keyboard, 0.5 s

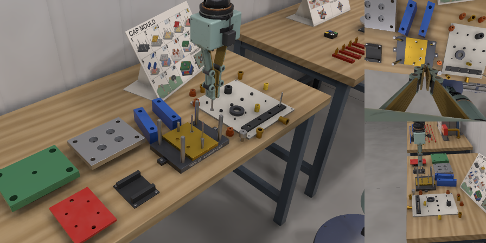R 95 574 931, 2 100 1, 75 -2 66, 4. Camera 780, 0 60 80, 100 0 0

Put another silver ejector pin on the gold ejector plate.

> a63 f55 s45 x4
